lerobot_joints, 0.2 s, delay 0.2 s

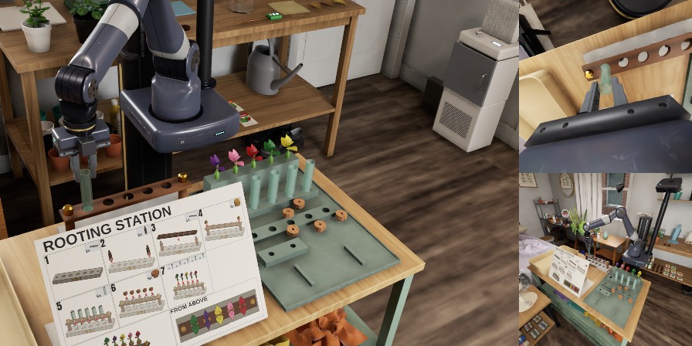R joints 48 41 66 -1 73 -48, 412 -393 191, -2 0 -100, -1 100 0, 24. Torso joints 477. Base. Camera 1536 -715 1019, -67 47 -58, 53 85 8
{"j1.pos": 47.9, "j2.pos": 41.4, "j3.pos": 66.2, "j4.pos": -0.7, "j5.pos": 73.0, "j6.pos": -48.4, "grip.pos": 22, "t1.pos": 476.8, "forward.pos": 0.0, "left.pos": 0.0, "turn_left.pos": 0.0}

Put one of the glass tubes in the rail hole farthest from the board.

{"j1.pos": 48.0, "j2.pos": 44.4, "j3.pos": 69.2, "j4.pos": -0.7, "j5.pos": 67.0, "j6.pos": -48.5, "grip.pos": 0, "t1.pos": 476.8, "forward.pos": 0.0, "left.pos": 0.0, "turn_left.pos": 0.0}
